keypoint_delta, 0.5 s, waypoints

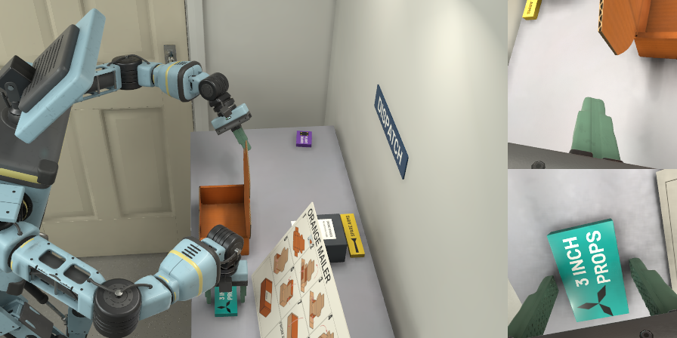R -67 1333 1028, -1 100 0, 100 1 5, 76. L -17 1221 1512, 47 77 -42, -87 50 -7, 0. Base. Camera 2200, 0 65 76, 100 0 0

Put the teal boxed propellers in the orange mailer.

R500500500508500500492499500 L500500500496502500504498500 B500500500
